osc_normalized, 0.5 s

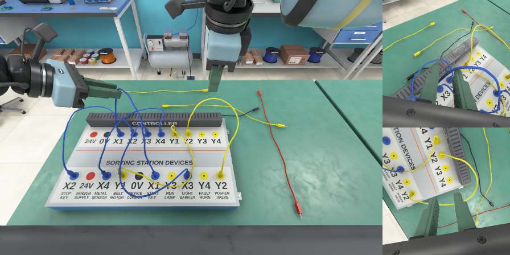R 473 -50 1142, 15 3 -99, 99 -9 14, 24. L 491 195 1100, 49 -64 -58, -80 -61 0, 21. Base. Head 0 51. Camera 164 0 1358, 63 0 -78, 0 -100 0

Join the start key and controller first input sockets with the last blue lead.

[0.000, 0.000, 0.000, 0.000, 0.000, 0.000, 0.56, -0.005, 0.011, 0.020, 0.343, 0.246, -0.037, 0.61, 0.000, 0.000, 0.000, 0.000, 0.000]
